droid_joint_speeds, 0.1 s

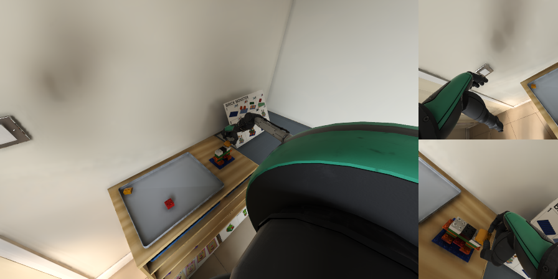R joints 6 61 1 64 79 -49 -29, 453 -616 115, 2 1 -100, 100 -2 2, 11, tips 18 29 107, 17 65 108, 6 45 63, -10 43 56, -22 42 51. L joints 87 22 -46 98 51 -115 51, 494 72 521, 1 1 -100, -100 0 -1, 96, tips 15 12 123, 21 -106 124, 4 -106 125, -13 -107 122, -28 -104 102. Torso joints 372. Base. Head -45 37. Camera 71 -62 644, 55 -57 -61, -71 -70 2

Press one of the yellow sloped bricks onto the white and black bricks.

[0.12, -0.09, -0.01, -0.14, 0.13, -0.08, -0.38, 1.00, 0.000, 0.000, 0.000, 0.000, 0.000, 0.000, 0.000, 0.000, 0.000, 0.000, 0.000, 0.000, 0.000, 0.000, 0.000, 0.00, 0.00, 0.00, 0.00, 0.00, 0.00, 0.00, 0.00, 0.000, 0.000, 0.000, 0.000, 0.000, 0.000, 0.000, 0.000, 0.000, 0.000, 0.000, 0.000, 0.000, 0.000, 0.000, 0.000, 0.000, 0.000, 0.00, 0.00, 0.00]
